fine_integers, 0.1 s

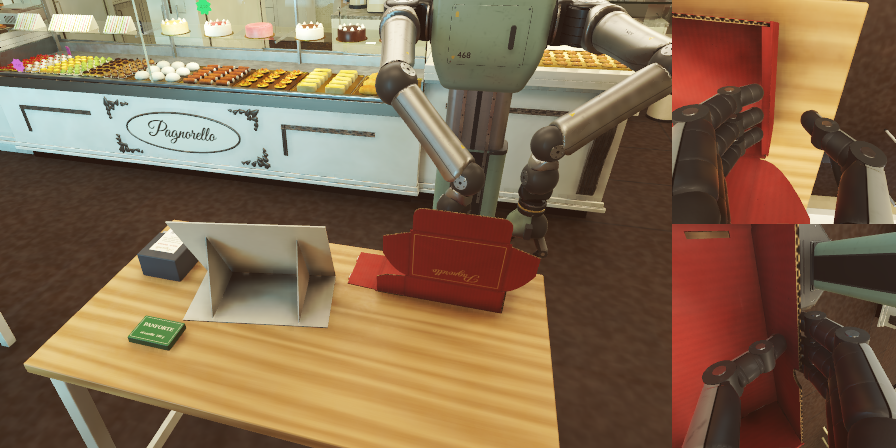R 442 -22 855, -48 0 -88, -88 1 48, 0, tips 0 -6 143, 23 8 146, 0 8 146, -23 8 147. L 513 141 906, 1 -4 -100, 1 100 -4, 34, tips 0 25 145, 23 -27 147, 0 -27 147, -23 -27 147. Base. Camera 1522 0 1642, -80 -25 -55, -28 96 -3
44159,-2225,85536,19273,-19505,-4889,0,0,-601,14295,2303,840,14621,0,789,14648,-2303,787,14650,51324,14077,90585,166,31354,-594,3413,0,2499,14471,2303,-2684,14652,0,-2684,14662,-2303,-2719,14678,0,0,0

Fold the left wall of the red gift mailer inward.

44004,-2232,84984,19267,-19498,-4904,0,0,933,13665,2303,-1133,13547,0,-1503,13262,-2303,-1382,13466,51458,13979,90483,165,31384,-545,3116,0,2548,14538,2303,-2384,14652,0,-2384,14662,-2303,-2419,14678,13,1,1
